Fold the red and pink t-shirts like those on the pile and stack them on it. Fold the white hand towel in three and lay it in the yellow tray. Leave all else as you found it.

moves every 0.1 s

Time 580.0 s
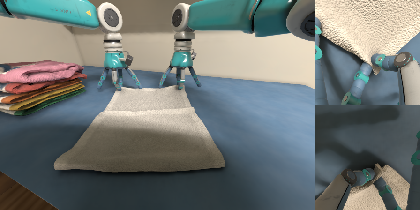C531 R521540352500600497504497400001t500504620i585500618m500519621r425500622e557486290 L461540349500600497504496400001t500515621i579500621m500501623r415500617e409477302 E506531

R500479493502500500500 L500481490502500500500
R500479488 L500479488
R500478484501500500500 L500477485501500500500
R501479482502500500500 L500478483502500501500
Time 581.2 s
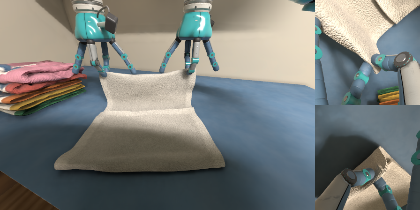C531 R522519329500600504504504400001t500504620i585500618m500518620r425500622e582484291 L461520327500600504504504400001t500515621i579500621m500501624r415500617e395465297 E506531

R500494474502500500500e516491498 L500494474502500500500
R501497474e515490498 L500497474
R501499474e514490498 L501499474
R501501475500499500500e513490498 L501501475500500500500
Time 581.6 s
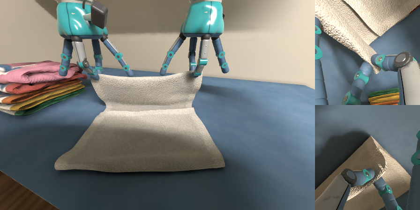C531 R522518317500600506504506400001t500504620i585500618m500518620r425500622e588480290 L462518314500600506504506400001t500515621i579500621m500501624r415500617e392464295 E506531

R500502475e511490498 L501502475
R501503475500500500500e508496498 L500503475
R501504476e506500498 L500505476501500500500
R501505478501500500500e507498498 L500505477
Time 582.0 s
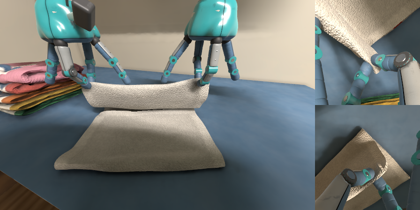C531 R523519308500600507504507400001t500504620i585500618m500518620r425500622e592477289 L462519305500600506504506400001t500515621i579500621m500501624r415500617e391465295 E506531

R500505479e505493499 L501505478
R500506480e504495499 L501506480
R500508481499500500500e502502499 L500508482
R501510482e503508498 L500509483
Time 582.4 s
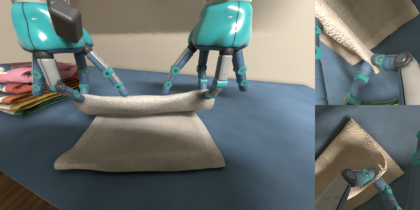C531 R523523298500600507504507400001t500504620i585500618m500518620r425500622e594476289 L463523296500600507504507400001t500515621i579500621m500501624r415500617e391466295 E506531

R501511483 L501511483499500500500
R500512484 L501512483
R500514485499500500500 L500514485
R500515486 L500515486
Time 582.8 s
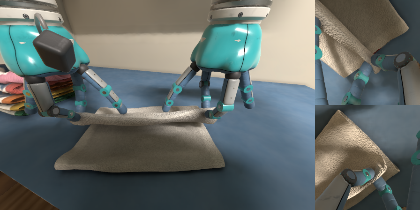C531 R523529292500600506504506400001t500504620i585500618m500518620r425500622e595480288 L463529289500600506504506400001t500515621i579500621m500501624r415500617e392471295 E506531

R500515488 L500515488499500500500
R500509492 L500509492
hold
hold
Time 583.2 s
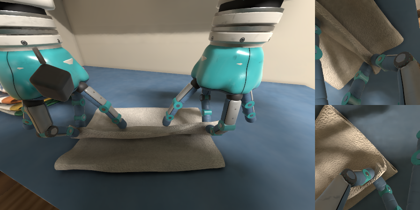C531 R523533288500600506504506400001t500504620i585500618m500518620r425500622e595483287 L463533286500600505504505400001t500515621i579500621m500501624r415500617e393474296 E506531

hold
hold
hold
L500498500
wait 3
R500502497 L500502497
R501505495499499500500 L500505495
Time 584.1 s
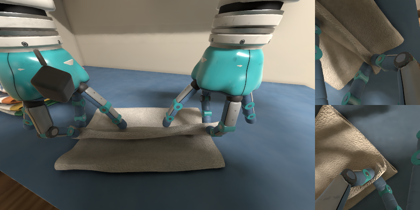C531 R523534288500600506504506400001t500504620i585500618m500518620r425500622e595484287 L463534285500600505504505400001t500515621i579500621m500501624r415500617e393474296 E506531

R501506493 L500507494
R500506493499500500500 L501506494499500500500
R500506494499500500500 L501506493
R500506494499500500500 L500506494
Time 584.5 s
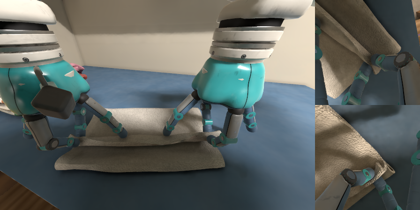C531 R524537285500600504505504400001t500504620i585500618m500518620r425500622e596486287 L463537283500600504504504400001t500515621i579500621m500501624r415500617e394477296 E506531

L500503496
R500500498 L500500498
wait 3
Rt500515486i501500499m500471482r498500499 Lt500480487i501500499m500530470r499500499
R500499499500500501500t500498497i504500497m500485493r490500495 L499499498t500493495i508500495m500510488r496500497
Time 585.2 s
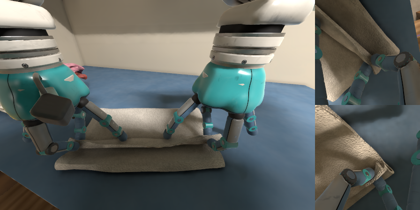C531 R524538285500600504504504400001t500504620i585500618m500518620r425500622e596487286 L463538282500600504504504400001t500515621i579500621m500501624r415500617e394478296 E506531

R500499498t500478503i510500493m500503501r484500490 Lt500508501i511500493m500481499r493500495
R500498498t500471503m500512503 L500498497499500500500t500514503i511500493m500473501r492500494
R500498498t500472502m500516503r489500492 Lt500517504i511500492m500469500
R500498498t500484501m500511503r492500494 L500497498t500510502i509500493m500479501
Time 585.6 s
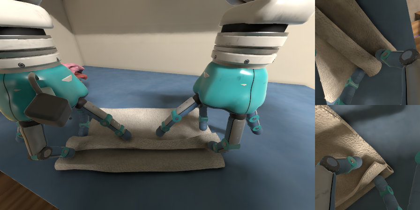C531 R524538284499600503504504400035t500477623i591500613m500525622r410500613e596487286 L463538282500600503504503400033t500526623i590500613m500480623r410500614e394478296 E506531

R500496498499500500500t500494500m500504501 L500496498499500500500t500503500m500491500r497500497
R500493497498500500500i503500497r497500497 L500493498498500500500r497500497
R500490498498500500500t500501500i503500497 L500490498498500500500t500499500i501500499r497500497
R500487498498500500500r499500499 L500487498498500500500m500501500
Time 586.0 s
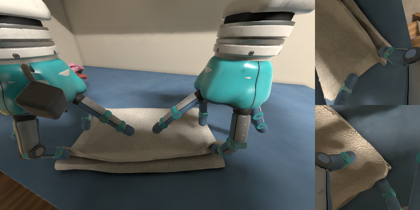C531 R524536283499600501504501400045t500471623i592500612m500529623r405500609e596486286 L463536281500600501504501400045t500529623i596500609m500471623r410500614e394476296 E506531

R500485499 L499486499
R501484500499500500500 L498485500
R502483502 L497483502
R503481504 L497480504
